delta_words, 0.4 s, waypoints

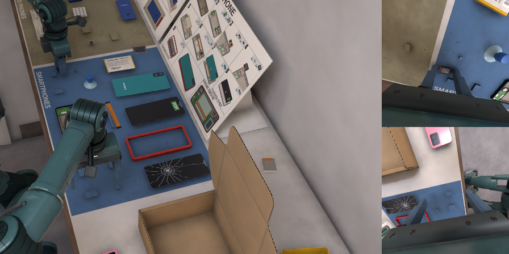R -144 1018 736, 0 100 -1, -94 0 -34, 92. L -311 1135 1229, -1 100 -1, 44 0 -90, 40. Base. Camera 1151, 6 75 66, 100 -8 0

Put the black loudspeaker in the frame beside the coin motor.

R right 0 L down 2 tipaway 0 close 18 B500500500
